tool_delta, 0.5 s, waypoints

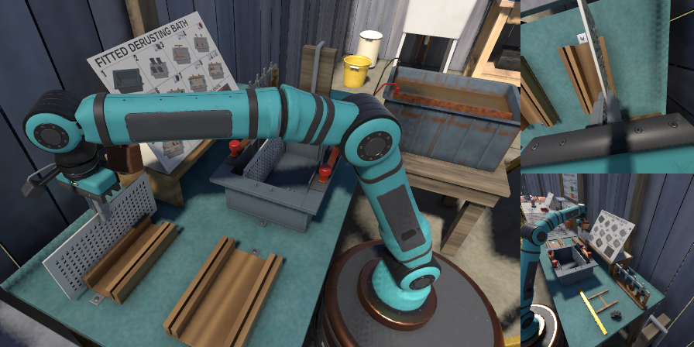R -330 503 460, 0 100 0, -91 0 41, 3. Base. Camera 639, 0 65 76, 100 0 0

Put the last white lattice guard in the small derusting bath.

R495467385500500500497
